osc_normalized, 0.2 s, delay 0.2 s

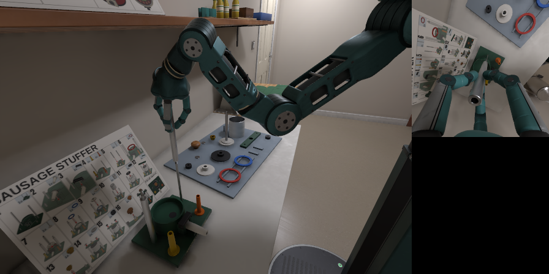R 568 269 1183, 19 -4 -98, -98 10 -19, 12, tips 0 -14 152, 12 7 153, -13 8 152. Base. Camera 238 673 1414, 42 -77 -47, -89 -46 -5

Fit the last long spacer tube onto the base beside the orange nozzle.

[0.001, 0.000, -0.224, 0.000, 0.000, 0.000, 1.00, 0.000, 0.000, 0.000, 0.000, 0.000, 0.000, 0.000, 0.000, 0.006, 0.000, 0.000, 0.000]
